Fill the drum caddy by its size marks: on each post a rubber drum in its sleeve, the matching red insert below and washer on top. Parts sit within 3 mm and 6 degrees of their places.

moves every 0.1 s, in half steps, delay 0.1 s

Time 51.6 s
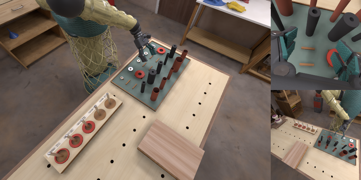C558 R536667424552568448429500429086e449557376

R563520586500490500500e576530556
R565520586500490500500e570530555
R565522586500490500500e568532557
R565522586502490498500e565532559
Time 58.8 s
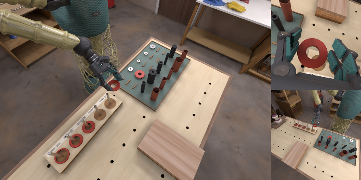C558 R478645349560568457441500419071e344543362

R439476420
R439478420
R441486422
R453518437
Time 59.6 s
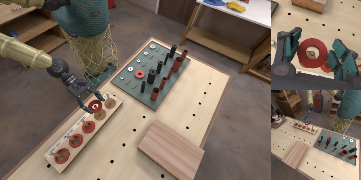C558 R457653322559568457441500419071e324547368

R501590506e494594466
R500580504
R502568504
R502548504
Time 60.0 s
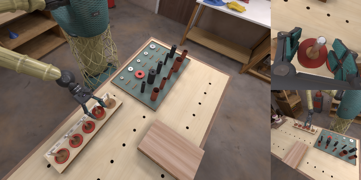C558 R457673322559568456441500419071e324565361

R502526504
R500512502
R500506502
hold
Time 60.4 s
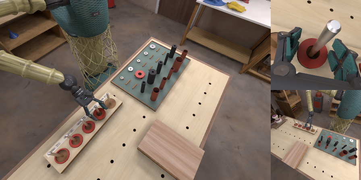C558 R457679322559568456441500419071e324572358

R502500500
hold
hold
hold
R500500502
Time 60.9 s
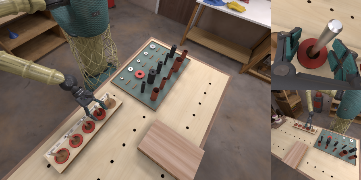C558 R457679322559568456441500419071e325572358

R500502502
R500508502
R500512502
R500514502e492524499
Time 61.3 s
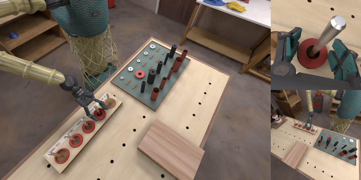C558 R457680322559568456441500419071e325573358

R500514502e486530499
R500510502e490526499
R500506502
hold
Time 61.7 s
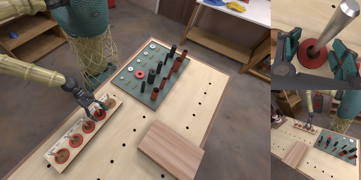C558 R457683322559568456441500419071e323578358

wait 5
R500500502
hold
hold
R500500502500500500510
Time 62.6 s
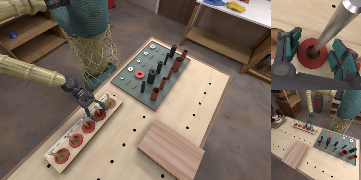C558 R457683322559568456441500419071e323578358

R500500502500500500507
hold
hold
R502492502
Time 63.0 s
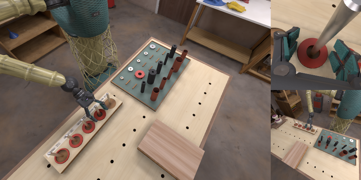C558 R457683322559568457441500419078e323579358

R502480502
R500460500
R500434500
R502414502
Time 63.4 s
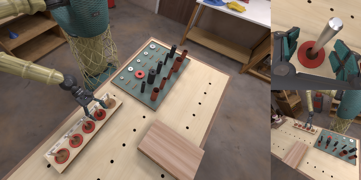C558 R457677322559568456441500419078e322575359

R502402504e487434526
R502396502e487430530
R502394500
R516408516500506500500
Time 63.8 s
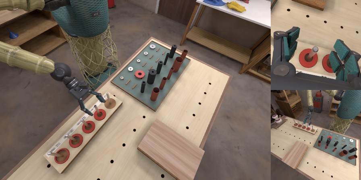C558 R457655322560567456441500419078e318562364

R535432543500514500500
R551466563500518502508
R560496574500518502500
R565512580500516500500e591492466
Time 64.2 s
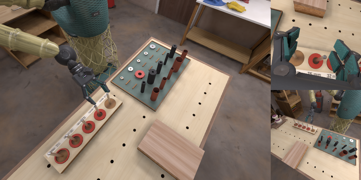C558 R465643333555568451433500426081e324551366

R565518584500514500500e601494467
R563518582500514500500e612488472
R565516582500514500500e622486477
R567516583500512500500e629486482
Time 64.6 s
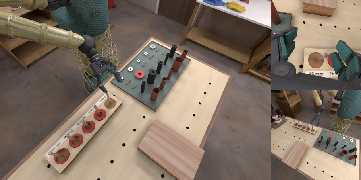C558 R479647350548568445424500434086e347548359

R565516582500512500500e636488490
R563516580500514500500e636492495
R563516580500514500500e637496503
R563518580500514500500e638500511
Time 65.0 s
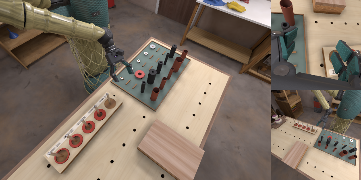C558 R493651369542568440418500443086e377545357

R565518582500514500500e641504519
R563522580500514500500e639512525
R561528578500516500500e636520530
R556542572500518500500e632534532
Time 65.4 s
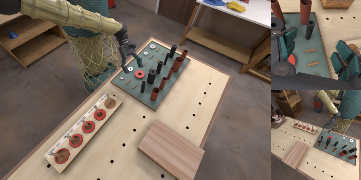C558 R507656386535568435412500453086e408546361

R551558567500518500500e628550533
R542568554500516500500e607558527
R526576535500514500500e582566517
R512566519500510498500
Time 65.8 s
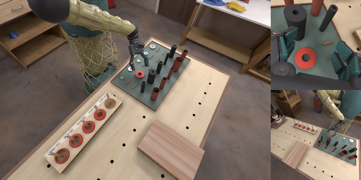C558 R518669400525568431406500465086e435556367

R505544508500506498500
R500524502
hold
hold
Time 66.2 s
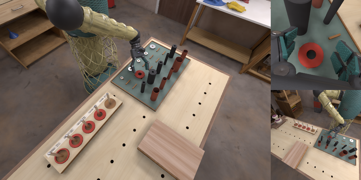C558 R519678401523568430405501469086e444565369

hold
hold
hold
R500500500500502500500
R500500498
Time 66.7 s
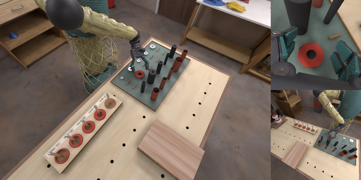C558 R519678401523568430405501469086e444565369

hold
hold
hold
R500506502
R500514502e504514498
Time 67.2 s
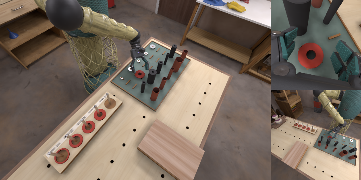C558 R519678401522568430405501470086e444565369

R500526502500498502500e506522495
R500532500e510524499
R502526500e510518501
R500516500e506512501
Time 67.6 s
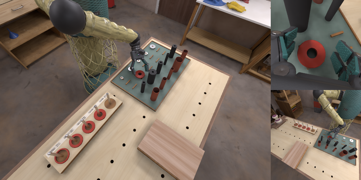C558 R519683401522568430405500469086e446569369

R500508500
R500502500
hold
R500500502500500500460
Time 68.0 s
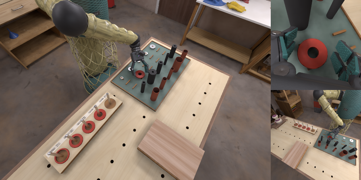C558 R519685401522568430405500469086e446571369

R500500502500500500460
R500500500500500500460
R500500500500500500460
R500498500500500500490
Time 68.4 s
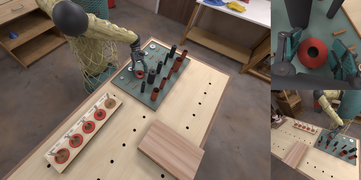C558 R519685401523568430405500469070e447571369

R500492500500500500490
R500486500500500500490
R500476500
R500468500e488478499
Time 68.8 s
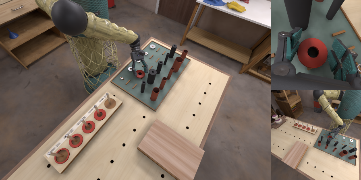C558 R519684401523568430405500469069e446569369

R500470500e488486497
R500480502
R500492502
hold
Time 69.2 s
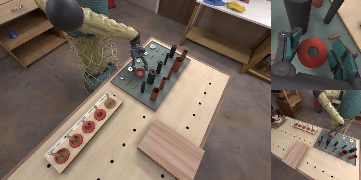C558 R519678401523568430405500469069e444565369

hold
R498486496
R491472489
R473464469e452468483
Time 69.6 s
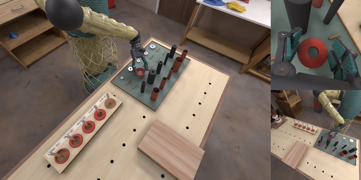C558 R519677401522568430405500469069e443564369

R456460446e424466470
R444456430e404462466
R437456422e394462467
R437456422e390464471
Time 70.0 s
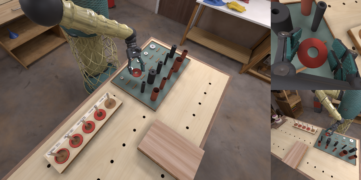C558 R510668390523568430405500469069e428556364

R437456422e387466478
R437458420e383470482
R435456420498502500500e382474486
R435456420e380476491
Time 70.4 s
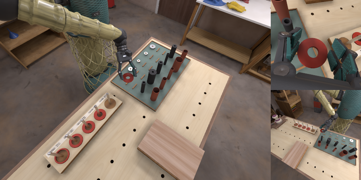C558 R496659372523568430405500469069e402549358

R435456420e379480497
R437456422e379486501
R437458422e382492507
R440472424e392502506
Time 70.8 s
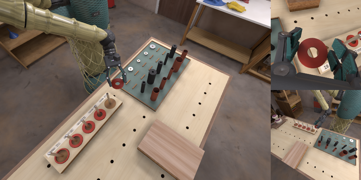C558 R481649354523568430405500469069e375545357

R446492431e412512503
R467536459e465528492
R489578487e514544478
R502596500e537550474
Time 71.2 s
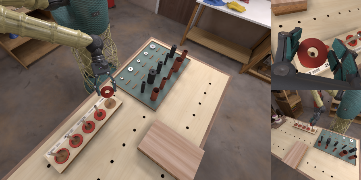C558 R470649340523568430405500469069e357548357

R502598502e539554474
R498588502e536552478
R498574502e528544483
R502554504e521534488
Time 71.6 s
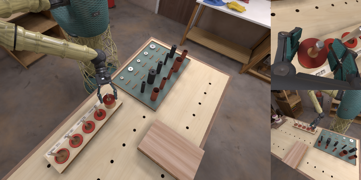C558 R470670340522567429405499470069e365559351

R504532504
R500516504
R500508502
hold
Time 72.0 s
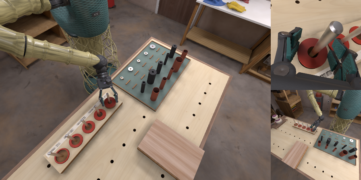C558 R470678340522567430405500470069e369565350

R500500500
hold
hold
hold
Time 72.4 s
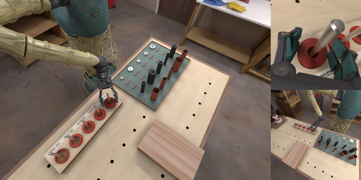C558 R470679340522568430405500470069e369565350

hold
R500506502
R498512502
R498514502
R500514500
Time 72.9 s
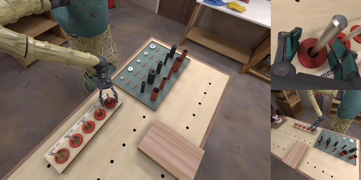C558 R470680340522567430405500470069e370566349

R502512500
R502510502
R500504502
hold
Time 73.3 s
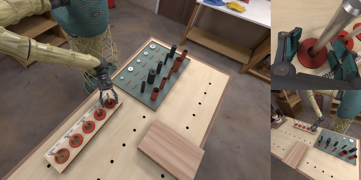C558 R470683340522567430405500470069e371567349

hold
R500500500500500500510
R500500500500500500508
hold
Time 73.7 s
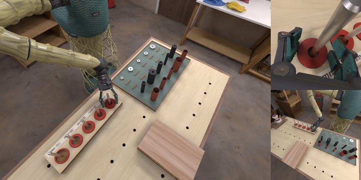C558 R470683340523567430405500470074e371567349

hold
hold
R502486502e492498501
R502470502
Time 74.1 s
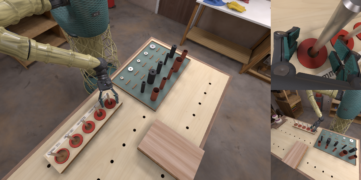C558 R470683340522568430405500470078e371567349

R500444500
R500420500e468452518
R500402502e460446522
R500396502e458442525
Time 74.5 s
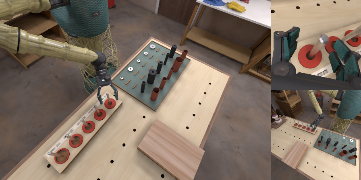C558 R470669340523567430405500470078e366561351

R504394502502498502500e461438528
R511404507507496505491e471442529
R537444524513488511500e510452521
R565486543520482516500e551464509
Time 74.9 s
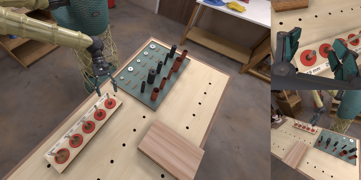C558 R472647342523571433406499467069e357548357

R580508554524480518500e579472506
R587516559524480518500e589482503
R585516563524480516500e593490504
R585518563524478516500e591496504
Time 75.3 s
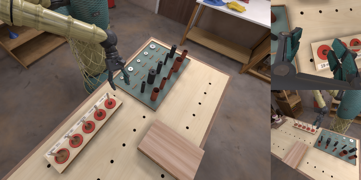C558 R489649354521584450412494452069e373541359

R589518563526478517500e591506502
R591520563526478517500e593516502
R589520563526478515500e591524502
R585518563524478516500e591532502
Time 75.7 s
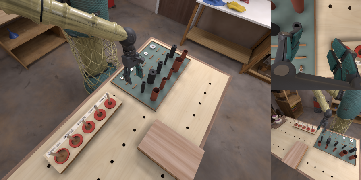C558 R509653368516594470422493437069e394542360

R585516561524480516500e589540503
R587518561526480515500e591548504
R580518556524480516500e585550507
R570516549519482512500e575546508
